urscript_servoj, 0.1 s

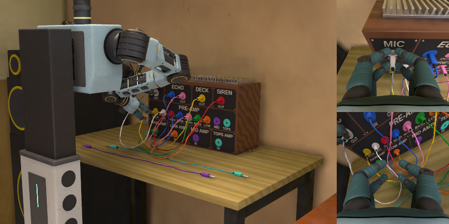R joints 73 -1 -115 107 12 -103 -124, 422 66 171, 87 -1 -49, -24 -88 -41, 24, tips 19 -20 131, 19 20 131, -19 20 131, -19 -20 131. L joints 108 43 -131 121 15 -63 -157, 576 172 251, 88 0 -48, 0 -100 0, 6, tips 18 11 131, 19 -11 131, -19 -12 131, -19 12 131. Torso joints 781. Base. Camera -915 -1268 511, 73 66 -18, 67 -75 0
servoj([1.2804, -0.0223, -2.0026, 1.8664, 0.2178, -1.7931, -2.1599]) # right
rq_move(200) # right
set_thumb([0.019, -0.020, 0.131]) # right
set_index([0.019, 0.020, 0.131]) # right
set_middle([-0.019, 0.020, 0.131]) # right
set_ring([-0.019, -0.020, 0.131]) # right
servoj([1.8793, 0.7592, -2.2945, 2.1049, 0.2566, -1.0945, -2.7454]) # left
rq_move(241) # left
set_thumb([0.018, 0.011, 0.131]) # left
set_index([0.019, -0.011, 0.131]) # left
set_middle([-0.019, -0.012, 0.131]) # left
set_ring([-0.019, 0.012, 0.131]) # left
set_torso([0.781])
set_base([0.000, 0.000, 0.0000])

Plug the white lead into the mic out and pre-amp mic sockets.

servoj([1.2805, -0.0213, -2.0025, 1.8642, 0.2181, -1.7898, -2.1605]) # right
rq_move(201) # right
set_ring([-0.019, -0.021, 0.131]) # right
servoj([1.8735, 0.7552, -2.2936, 2.0946, 0.2457, -1.0934, -2.7402]) # left
set_middle([-0.019, 0.016, 0.115]) # left
set_ring([-0.019, -0.015, 0.116]) # left
set_base([0.000, 0.000, -0.0001])
